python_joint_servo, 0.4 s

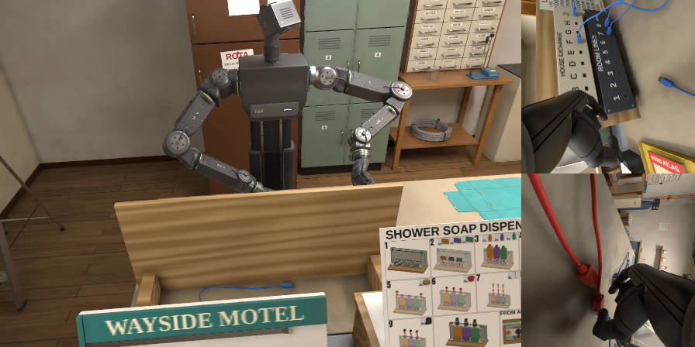R joints 54 41 -116 108 -38 -10 24, 340 -7 19, 62 39 -68, -53 85 0, 15, tips 14 20 90, 14 59 91, 5 36 62, -8 34 55, -18 33 50. L joints 19 77 -49 131 5 -46 14, 468 304 188, 56 47 -69, -64 77 0, 16, tips 14 -19 91, 14 -59 91, 5 -37 63, -8 -34 55, -18 -33 50. Torso joints 817. Base. Camera 1593 -132 1019, -84 4 -54, 7 100 -4
right.servo_j([0.950, 0.707, -2.030, 1.889, -0.662, -0.166, 0.425])
right.gripper.move(0.015)
right.move_thumb(0.014, 0.020, 0.090)
right.move_index(0.014, 0.059, 0.091)
right.move_middle(0.005, 0.036, 0.062)
right.move_ring(-0.008, 0.034, 0.055)
right.move_little(-0.018, 0.033, 0.050)
left.servo_j([0.337, 1.342, -0.853, 2.279, 0.088, -0.807, 0.252])
left.gripper.move(0.016)
left.move_thumb(0.014, -0.019, 0.091)
left.move_index(0.014, -0.059, 0.091)
left.move_middle(0.005, -0.037, 0.063)
left.move_ring(-0.008, -0.034, 0.055)
left.move_little(-0.018, -0.033, 0.050)
torso.move(0.817)
base.move(0.000, 0.000, 0.000)

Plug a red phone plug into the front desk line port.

right.servo_j([0.883, 0.695, -1.973, 1.823, -0.696, -0.124, 0.425])
right.gripper.move(0.016)
right.move_little(-0.017, 0.033, 0.050)
left.servo_j([0.337, 1.343, -0.853, 2.279, 0.087, -0.807, 0.252])
left.move_index(0.014, -0.060, 0.091)
left.move_middle(0.005, -0.037, 0.062)
left.move_little(-0.017, -0.033, 0.050)
